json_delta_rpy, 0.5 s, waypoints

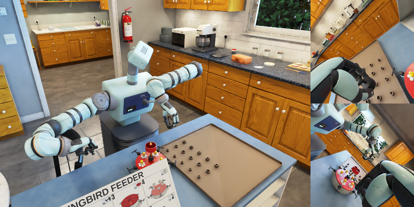R 483 -408 200, -1 42 -91, -1 91 42, 0, tips 18 37 68, 14 40 105, 5 37 63. L 496 -28 200, 0 1 -100, -94 -35 -1, 17, tips 13 -23 104, 20 -55 105, 5 -51 105. Base. Camera 1172 -576 752, -74 50 -45, 57 82 -1

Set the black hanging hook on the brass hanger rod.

{"right": {"position": {"x": -0.4, "y": 0.7, "z": 0.1}, "thumb": {"thumb_x": 0.6, "thumb_y": 0.0, "thumb_z": -0.3}, "index": {"index_x": -0.4, "index_y": -0.6, "index_z": 0.0}, "middle": {"middle_x": 0.0, "middle_y": 0.0, "middle_z": -0.1}}, "left": {"position": {"x": 6.7, "y": -108.5, "z": -19.8}, "rotation": {"roll": -0.3, "pitch": 0.5, "yaw": 0.4}, "grip": 0.03, "thumb": {"thumb_x": 2.1, "thumb_y": -9.9, "thumb_z": -3.0}, "index": {"index_x": -1.2, "index_y": 6.2, "index_z": -1.5}, "middle": {"middle_x": 0.0, "middle_y": 2.4, "middle_z": -0.7}}, "base": {"forward": 0.2, "left": 0.0, "turn_left": 0.1}}
